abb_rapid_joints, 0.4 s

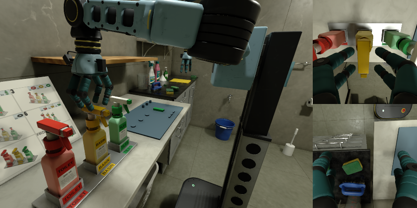R joints 154 90 -139 128 -81 102 129, 348 -346 255, 0 0 -100, 0 100 0, 112, tips 19 -66 131, 19 66 131, -19 66 131, -19 -66 131. L joints 65 93 -57 97 -89 97 -84, 396 519 236, 3 1 -100, 3 -100 -1, 35, tips 19 25 131, 19 -26 131, -19 -26 131, -19 26 130. Torso joints 772. Base. Camera 70 795 376, 39 -86 -34, -90 -43 4
T_ROB_R: MoveAbsJ [153.9,90.1,-138.6,127.6,-80.5,102.1,128.6], vmax, fine, tool0;
T_ROB_R: g_MoveTo 111.7;
T_ROB_R: Set_thumb [18.6,-65.8,131.2];
T_ROB_R: Set_index [18.6,65.7,131.2];
T_ROB_R: Set_middle [-18.6,65.7,131.2];
T_ROB_R: Set_ring [-18.6,-65.7,131.2];
T_ROB_L: MoveAbsJ [65.5,92.7,-56.6,96.7,-88.7,97.0,-84.0], vmax, fine, tool0;
T_ROB_L: g_MoveTo 35.0;
T_ROB_L: Set_thumb [19.0,25.3,130.8];
T_ROB_L: Set_index [18.6,-25.9,131.0];
T_ROB_L: Set_middle [-18.6,-25.8,130.8];
T_ROB_L: Set_ring [-18.6,26.3,130.5];
Set_torso [772.1];
Set_base [0.0,0.0,0.0];

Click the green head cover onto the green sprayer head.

T_ROB_R: MoveAbsJ [153.9,90.0,-138.6,127.6,-80.5,102.0,128.6], vmax, fine, tool0;
T_ROB_L: MoveAbsJ [67.1,86.7,-52.9,108.9,-87.4,103.0,-66.2], vmax, fine, tool0;
T_ROB_L: g_MoveTo 35.3;
T_ROB_L: Set_thumb [19.0,25.6,130.9];
T_ROB_L: Set_index [18.6,-26.0,130.9];
T_ROB_L: Set_middle [-18.6,-25.9,130.7];
T_ROB_L: Set_ring [-18.6,26.4,130.4];
